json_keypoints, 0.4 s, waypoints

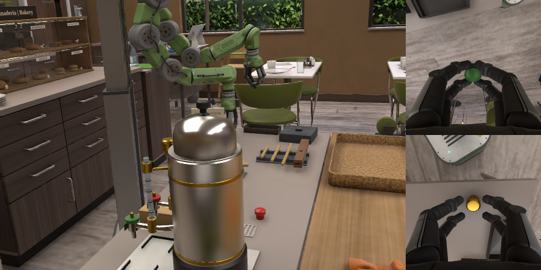R 385 -43 777, 0 0 -100, 42 91 0, 33, tips 18 -25 146, 18 25 146, -18 25 146, -18 -25 146. L 548 133 949, 11 14 -98, -78 63 0, 4, tips 19 9 145, 18 -11 145, -18 -10 145, -18 8 145. Base. Camera 135 -1924 1331, 6 95 -29, 100 -8 -5
{"right": {"points": [384.9, -43.1, 897.1, 373.9, -67.6, 777.1, 396.5, -19.3, 777.1], "thumb": [18.1, -24.7, 146.0], "index": [18.4, 24.7, 146.4], "middle": [-18.4, 25.4, 146.3], "ring": [-18.4, -25.0, 146.4]}, "left": {"points": [535.3, 116.7, 1066.9, 538.8, 140.6, 948.7, 557.7, 125.2, 948.7], "thumb": [18.8, 9.2, 145.1], "index": [18.4, -11.2, 145.0], "middle": [-18.4, -10.2, 145.1], "ring": [-18.4, 8.5, 145.2]}, "base": [0.0, 0.0, 0.000]}

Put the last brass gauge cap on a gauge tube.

{"right": {"points": [383.9, -42.6, 883.1, 373.3, -67.3, 763.1, 396.0, -18.6, 763.1], "thumb": [18.1, -24.8, 146.0], "index": [18.4, 25.3, 145.8], "middle": [-18.4, 25.5, 146.3], "ring": [-18.4, -25.1, 146.4]}, "left": {"points": [535.3, 116.6, 1067.0, 540.4, 139.1, 948.8, 555.9, 126.5, 948.8], "thumb": [17.3, -4.0, 138.1], "index": [20.4, 10.8, 133.0], "middle": [-16.4, 9.0, 136.0], "ring": [-16.4, -11.6, 135.2]}, "base": [0.0, 0.1, 0.000]}
